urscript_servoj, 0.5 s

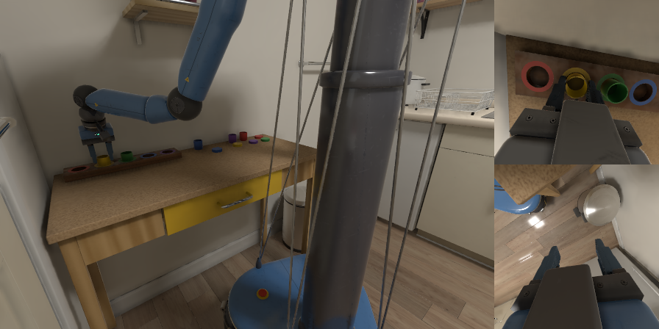R joints 22 -7 117 2 -104 -111, 382 -329 820, 10 0 -99, 99 -1 10, 70. L joints 61 21 79 12 -87 -43, 379 655 814, 29 8 -95, 30 -95 0, 41. Torso joints 672. Base. Camera -542 400 1078, 89 -29 -36, -31 -95 -2
servoj([0.3888, -0.1290, 2.0385, 0.0415, -1.8168, -1.9406]) # right
rq_move(65) # right
servoj([1.0602, 0.3611, 1.3790, 0.2095, -1.5212, -0.7432]) # left
rq_move(144) # left
set_torso([0.672])
set_base([0.000, 0.000, 0.0000])

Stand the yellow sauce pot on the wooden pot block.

servoj([0.3850, -0.1285, 2.0387, 0.0398, -1.8176, -1.9374]) # right
servoj([1.0599, 0.3614, 1.3578, 0.2096, -1.5022, -0.7472]) # left
rq_move(151) # left
